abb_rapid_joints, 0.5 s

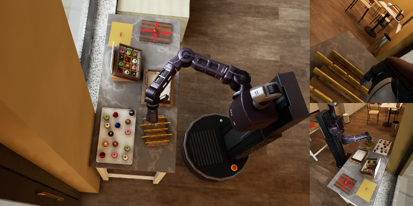R joints 87 42 -94 86 114 -55 -46, 528 -93 909, 0 0 -100, 17 99 0, 34, tips 13 7 105, 13 70 105, 5 37 63, -9 34 56, -18 32 50. Torso joints 622. Base. Camera 760 400 2683, -14 -32 -94, -98 20 8
MoveAbsJ [87.0,42.2,-94.4,85.8,114.3,-55.3,-46.2], vmax, fine, tool0;
g_MoveTo 33.9;
Set_thumb [12.8,7.0,104.6];
Set_index [13.0,70.2,105.2];
Set_middle [5.0,36.7,62.5];
Set_ring [-8.6,33.8,55.9];
Set_little [-18.1,32.4,50.4];
Set_torso [622.3];
Set_base [0.0,0.0,0.0];

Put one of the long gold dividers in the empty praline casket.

MoveAbsJ [85.7,42.0,-96.2,85.5,114.3,-52.8,-47.7], vmax, fine, tool0;
g_MoveTo 8.4;
Set_thumb [12.7,23.6,104.6];
Set_index [13.0,54.3,105.3];
Set_middle [4.8,37.1,62.7];
Set_ring [-8.6,33.9,55.8];
Set_little [-17.9,32.3,50.3];
Set_torso [625.5];
Set_base [0.1,0.1,0.0];
